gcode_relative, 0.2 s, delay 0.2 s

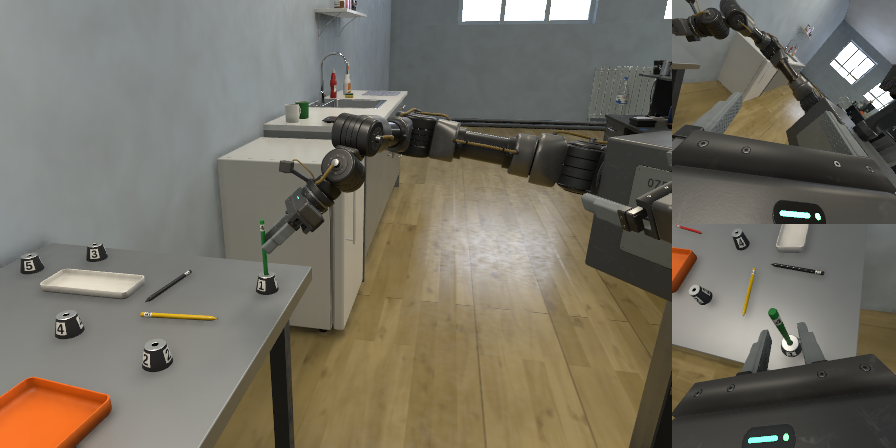R 730 -442 108, 71 -21 -67, -27 -96 1, 38. L 420 77 324, -28 -96 -7, -88 23 41, 110. Base. Camera 1007 449 486, -41 -85 -35, -90 43 0

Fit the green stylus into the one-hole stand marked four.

T1 G91 G1 X5.4 Y-1.6 Z-5.6 A0.0 B0.0 C0.0 S26.1
